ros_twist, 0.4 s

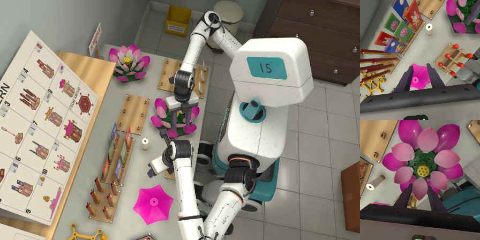R 312 2 82, -15 21 -97, -81 -58 -1, 50. L 346 260 148, 24 0 -97, -63 -76 -16, 46. Base. Camera 286 651 1265, 3 -49 -87, -96 -27 12

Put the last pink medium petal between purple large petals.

right_twist: {linear: {x: 0.001, y: 0.000, z: -0.012}, angular: {x: -0.01, y: 0.02, z: 0.00}}
right_gripper: {position: 0.041}
left_twist: {linear: {x: 0.000, y: 0.000, z: 0.000}, angular: {x: 0.00, y: 0.00, z: 0.00}}
left_gripper: {position: 0.046}
cmd_vel: {linear: {x: 0.000, y: 0.000}, angular: {z: 0.000}}
